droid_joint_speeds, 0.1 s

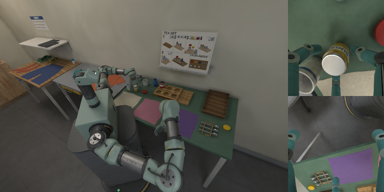R joints 97 43 -75 119 -124 132 120, 410 -190 197, 0 0 -100, 0 100 0, 142, tips 0 -82 147, 71 41 147, -71 41 147. L joints 110 100 -117 124 -147 111 -47, 283 552 41, 3 25 -97, 80 -58 -13, 62, tips 0 40 147, 34 -20 147, -34 -19 147. Torso joints 273. Base. Camera 271 -587 892, 6 75 -66, 97 -19 -13

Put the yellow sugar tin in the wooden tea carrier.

[0.00, 0.00, 0.00, 0.00, 0.00, 0.00, 0.00, 0.00, 0.000, 0.000, 0.000, 0.000, 0.000, 0.000, 0.000, 0.000, 0.000, 0.00, 0.00, 0.00, 0.00, 0.00, 0.00, 0.00, 0.56, 0.000, 0.000, 0.000, 0.000, 0.000, 0.000, 0.000, 0.000, 0.000, 0.000, 0.000, 0.000, 0.00]
